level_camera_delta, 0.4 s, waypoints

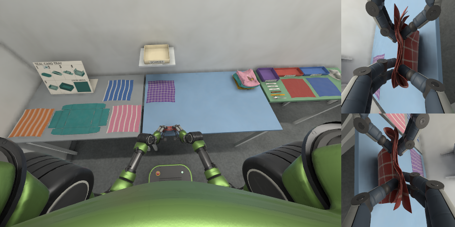R 30 876 342, -54 45 71, -1 -85 53, 0, tips 0 -7 142, 12 10 145, -12 10 145. L -43 875 339, 49 45 74, 2 85 -52, 0, tips 0 9 144, 12 -9 146, -12 -9 146. Base. Camera 1733, 0 88 48, 100 0 0

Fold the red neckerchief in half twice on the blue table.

R499462527488500500500t500509496i500491496m500492497 L500462528488500500499t500495498i500504499m500503499 B500500500
